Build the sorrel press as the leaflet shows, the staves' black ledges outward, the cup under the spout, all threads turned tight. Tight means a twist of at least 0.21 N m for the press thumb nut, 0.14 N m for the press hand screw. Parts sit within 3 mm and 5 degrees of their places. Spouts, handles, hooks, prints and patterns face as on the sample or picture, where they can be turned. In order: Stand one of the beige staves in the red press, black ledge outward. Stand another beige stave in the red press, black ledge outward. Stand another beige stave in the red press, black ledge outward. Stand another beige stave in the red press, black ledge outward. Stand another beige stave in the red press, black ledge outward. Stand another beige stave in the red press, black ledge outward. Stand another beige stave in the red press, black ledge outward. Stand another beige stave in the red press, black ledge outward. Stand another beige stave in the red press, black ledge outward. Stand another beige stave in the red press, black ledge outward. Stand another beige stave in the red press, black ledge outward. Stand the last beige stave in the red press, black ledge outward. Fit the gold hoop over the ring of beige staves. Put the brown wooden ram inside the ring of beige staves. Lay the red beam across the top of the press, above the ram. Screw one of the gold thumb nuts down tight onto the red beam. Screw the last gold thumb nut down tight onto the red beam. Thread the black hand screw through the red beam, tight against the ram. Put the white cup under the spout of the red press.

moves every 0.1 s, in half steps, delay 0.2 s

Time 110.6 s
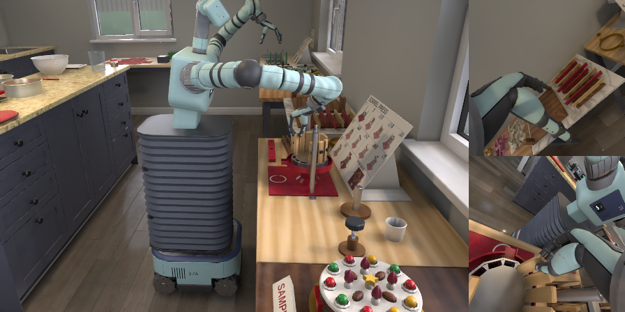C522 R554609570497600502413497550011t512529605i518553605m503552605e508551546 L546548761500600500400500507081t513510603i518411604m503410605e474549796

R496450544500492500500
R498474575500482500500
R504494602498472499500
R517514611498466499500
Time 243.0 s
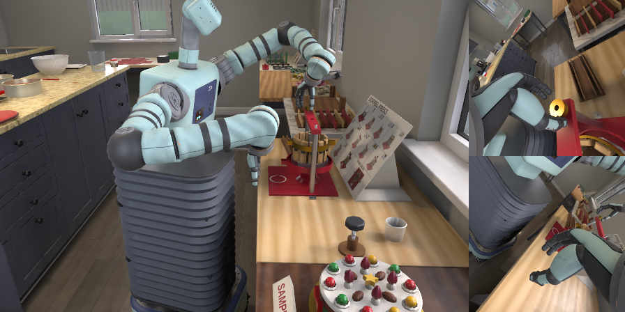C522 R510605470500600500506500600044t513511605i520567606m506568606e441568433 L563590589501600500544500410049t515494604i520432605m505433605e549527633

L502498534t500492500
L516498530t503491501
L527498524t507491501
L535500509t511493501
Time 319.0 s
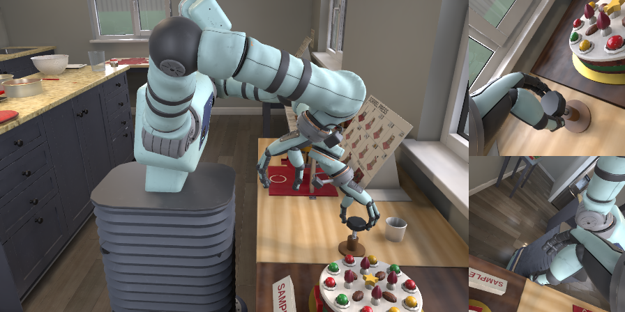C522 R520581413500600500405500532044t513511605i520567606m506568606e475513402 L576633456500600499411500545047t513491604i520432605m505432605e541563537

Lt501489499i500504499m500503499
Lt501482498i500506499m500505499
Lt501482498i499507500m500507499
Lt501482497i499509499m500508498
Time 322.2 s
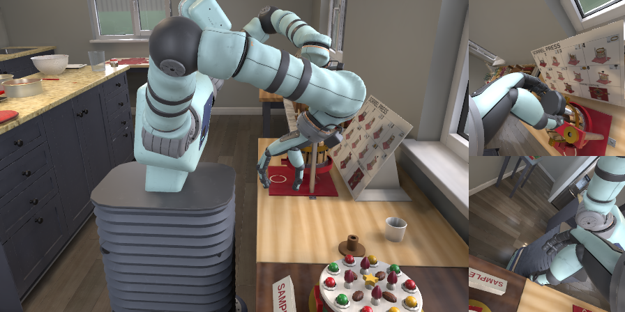C522 R520581413500600500405500533044t513511605i520567606m506568606e475513402 L573572543501600499445500417043t513489604i520433605m505433605e529512588

L472490571502484501500
L478500552
L488508529
L495514512
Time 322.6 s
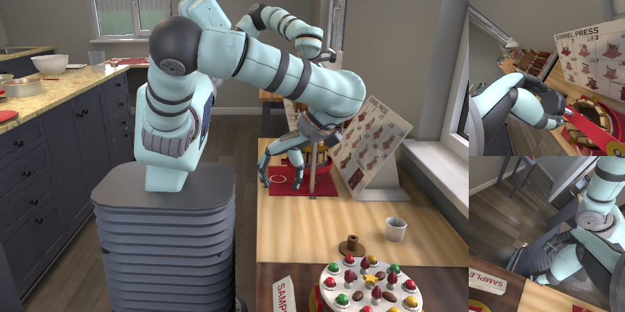C522 R520581413500600500405500533044t513511605i520567606m506568606e475513402 L566569560500600499460499408043t513489604i520433605m505433605e520510601

L497510503
hold
L499498502500498500500
L497496503
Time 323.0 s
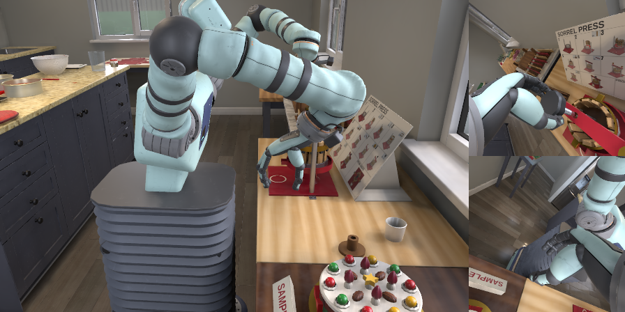C522 R520581413500600500405500532044t513511605i520567606m506568606e475513402 L566572563500600500461500408043t513489604i520433605m505433605e519511604

L496496502501500498500
L496500499503500497500
L494504498504500495500
L496506499
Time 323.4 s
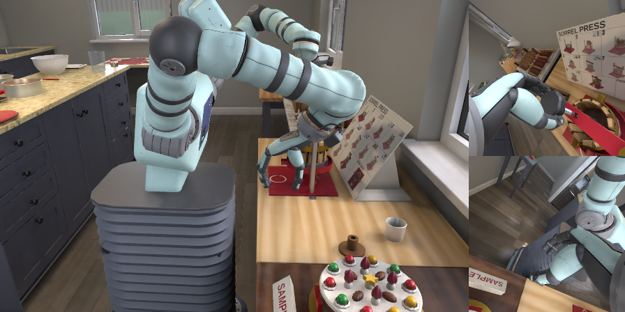C522 R520581413500600500405500532044t513511605i520567606m506568606e475513402 L565572563501600501461501408043t513489604i520433605m505433605e519511604

L497506500501500498500
L497508500
L497508500
L497506503
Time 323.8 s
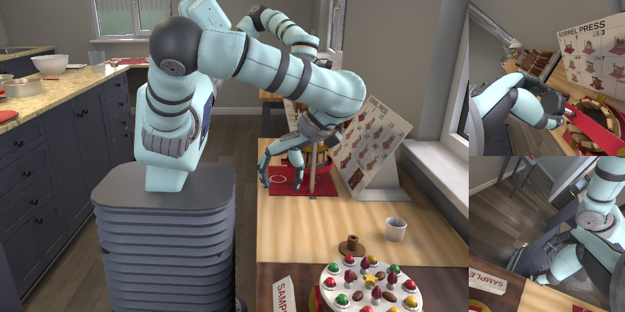C522 R520581413500600500405500532044t513511605i520567606m506568606e475513402 L565574562503600502461503408043t513489604i520433605m505433605e520511603

L497506503
L499506502
L497506500
L497508500
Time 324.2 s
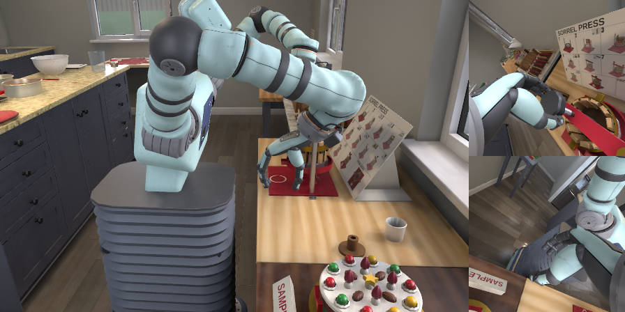C522 R520581413500600500405500532044t513511605i520567606m506568606e475513402 L565576562502600502461503408043t513489604i520433605m505433605e521512603

L499508502
L497508503
L497506503
L499498502
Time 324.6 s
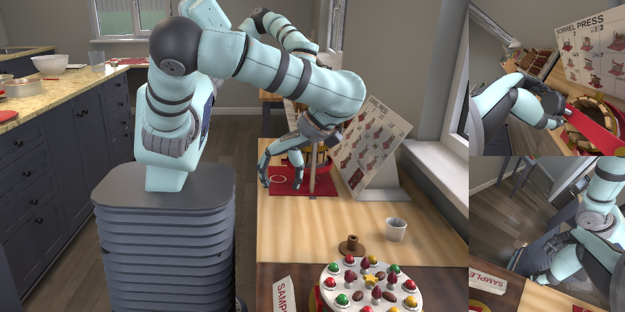C522 R520581413500600500405500532044t513511605i520567606m506568606e475513402 L565578562503600502461503408043t513489604i520433605m505434605e522513603

hold
hold
hold
hold
hold
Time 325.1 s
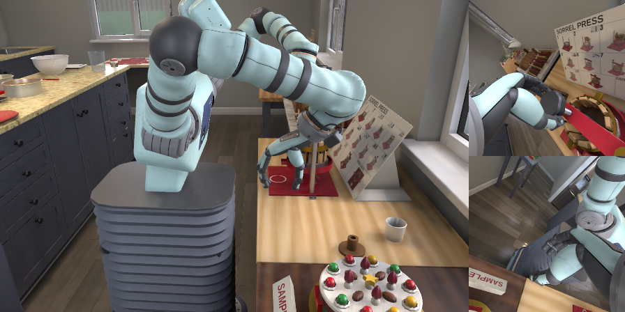C522 R520581413500600500405500532044t513511605i520567606m506568606e476513402 L565578562503600502461503408043t513489604i520433605m505434605e522514603

L500498506t501484498i499508499m500507499
L502498510t500493500i500504500m500503500
L505498515t500499500i500499500m500499500
L506500521t500499500i500498500m500498500
L491500535t501498500i500496500m500496500
L479502548t501496500i500496500m500496500
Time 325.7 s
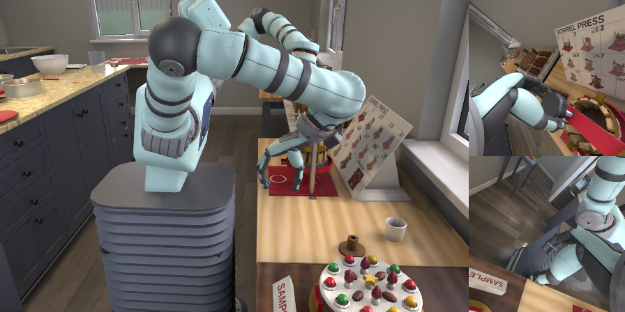C522 R520581413500600500405500533044t513511605i520567606m506568606e475513402 L566578563502600502461503408048t512495604i520434605m505435605e522514604

L491502556499500502500t500494500i500495500m500495500
L514502557t502494500i500494500m500494500
L539502540t506494501
L553502515500498500500t508496501
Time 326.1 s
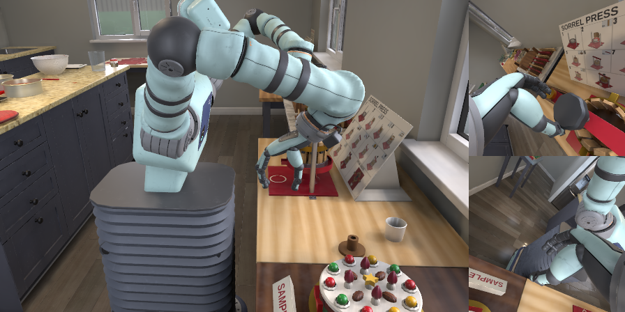C522 R520581413500600500405500532044t513511605i520567606m506568606e476513402 L563579572502600502461502408057t507499604i520429605m505429605e517515611

L550502483t510498501
L535500457500498500500t510503501
L508500446500500500500t508507500
L480500447500500500500t503510500
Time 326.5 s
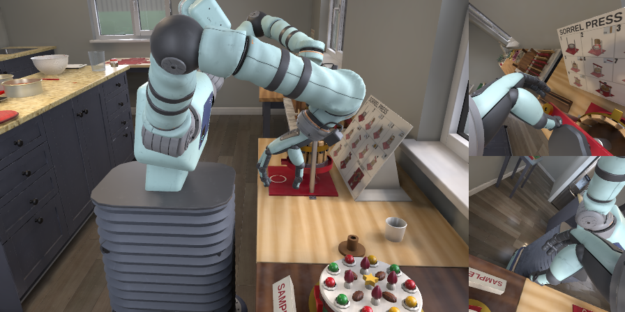C522 R521581414500600500405500532044t513511605i520567606m506568606e476513402 L574580574501600501461501408049t512487604i520426605m505426605e519517610

L457498467t499510499
L446498492t496508499
L450500517497500500500t494505499
L463500539t493501500
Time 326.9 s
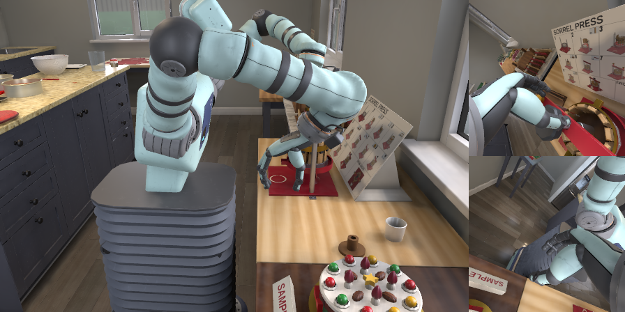C522 R520581413500600500405500533044t513511605i520567606m506568606e475513402 L570580565501600501461501408059t522498604i520426605m505426605e523515604

L487502555t492496501
L514502557t493492501
L539502540t499489501
L555502516t504490501
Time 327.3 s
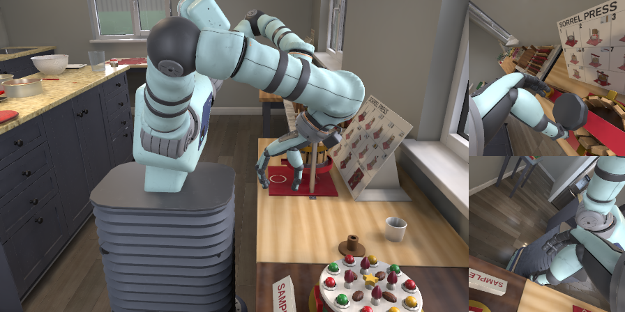C522 R520581413500600500405500533044t513511605i520567606m506568606e475513402 L563581572501600500461500408067t509505603i520426605m505426605e518516611

L553502485t509492501
L538500459t512498501
L508500446t512505501
L480500447t507510500
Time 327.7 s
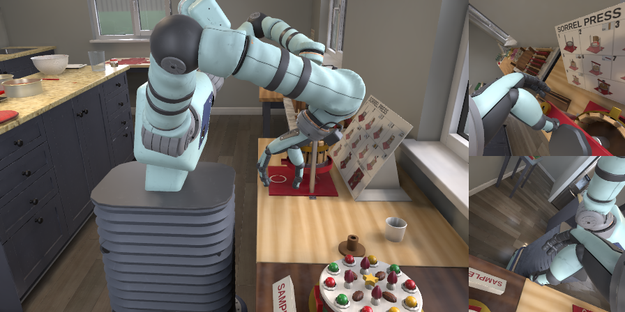C522 R521581414500600500405500532044t513511605i520567606m506568606e476513402 L574582575500600499461499408048t507486604i520426605m505426605e520518611

L455500466t501512500
L445498489t497510500
L449500519t494507500
L460500539
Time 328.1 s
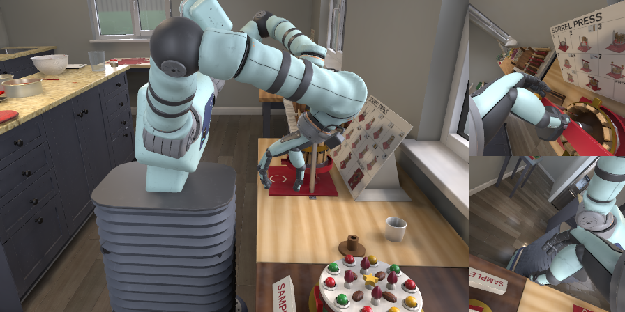C522 R520581413500600500405500533044t513511605i520567606m506568606e475513402 L570582565500600500461500408058t523496604i520426605m505426605e524517605

L486502552t492496500
L514502557t492492500
L540502543t498490500
L556502518t504492501
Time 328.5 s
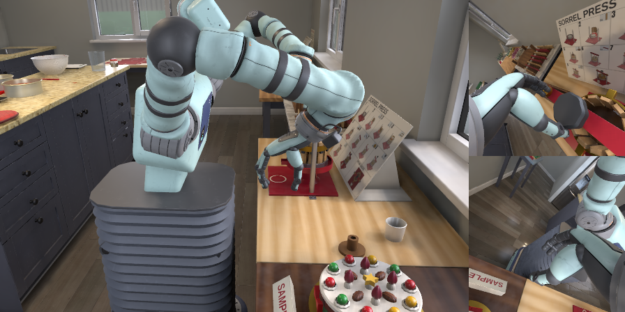C522 R519581413500600500405500532044t513511605i520567606m506568606e475513402 L563583572501600500461500408066t509504603i520426605m505426605e519517611

L551502484t508495501
L536500459t511500501
L508500446t510506501
L481500446t507510501
